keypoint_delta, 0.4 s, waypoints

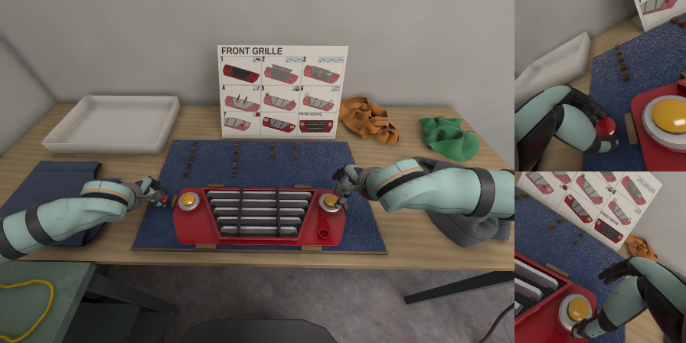R 204 446 295, -18 98 4, 21 0 98, 73, tips 13 -3 104, 18 82 106, 3 83 105. L -269 510 311, 24 97 10, 38 0 -93, 26, tips 13 -18 104, 17 -57 105, 3 -57 105. Base. Head 0 41. Camera 538, 0 78 62, 100 0 0

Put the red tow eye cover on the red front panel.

R556466508499504565493488504t500518500i500487500m500485500 L500500500494500515507500484t501486497i500507498m500503499
